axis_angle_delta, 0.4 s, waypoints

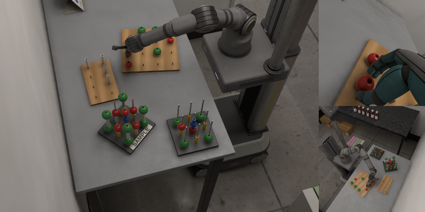R 516 -127 38, 19 -7 -98, -34 -94 0, 37, tips 13 15 104, 18 65 105, 3 66 105. Base. Camera 718 1083 1484, -15 -52 -84, -96 27 1

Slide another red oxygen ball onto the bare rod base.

position: 0.1 0.0 -0.6; rotation: 0.42 -0.88 0.20 0.1; gripper: 2.4; thumb: 0.0 0.6 0.0; index: 0.0 -0.7 0.0; middle: 0.0 -0.8 0.0
base: 0.0 0.0 0.0
